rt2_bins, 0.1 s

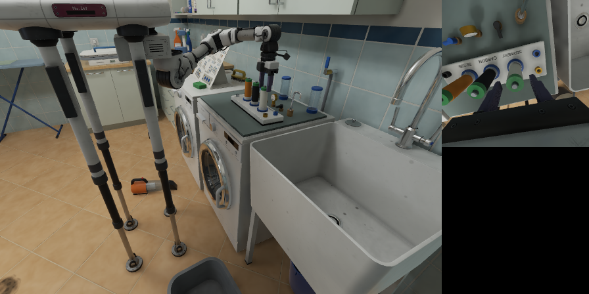R 645 -177 1012, -1 1 -100, -3 -100 -1, 58. Base. Camera 78 -1023 1307, 31 78 -53, 93 -38 -1

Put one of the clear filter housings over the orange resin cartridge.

0 128 128 128 128 128 128 93 128 128 128
